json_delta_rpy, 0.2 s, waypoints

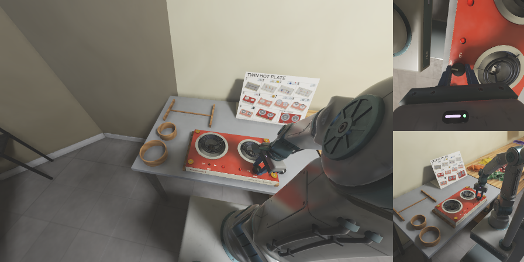R 302 -59 93, -4 15 -99, 97 26 0, 32. Base. Camera 1 164 633, 65 11 -75, 17 -99 0

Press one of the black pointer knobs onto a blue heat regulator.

{"arm": {"position": {"x": 0.2, "y": 0.0, "z": -14.7}, "rotation": {"roll": -0.4, "pitch": -0.1, "yaw": 0.3}, "grip": 0.00}}
